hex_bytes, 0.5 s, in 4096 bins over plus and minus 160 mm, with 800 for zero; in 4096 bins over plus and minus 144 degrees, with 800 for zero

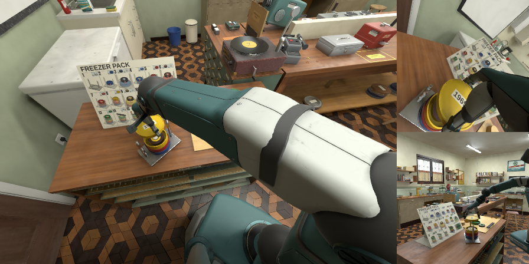R -189 420 319, 0 100 0, -71 0 70, 96, tips 15 -14 122, 21 106 124, 4 104 126. Base. Head 30 56. Camera 1421, 0 83 56, 100 0 0

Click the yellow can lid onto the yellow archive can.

7FE808B6680080080015280081A8007F97E4801800800800800800800800800
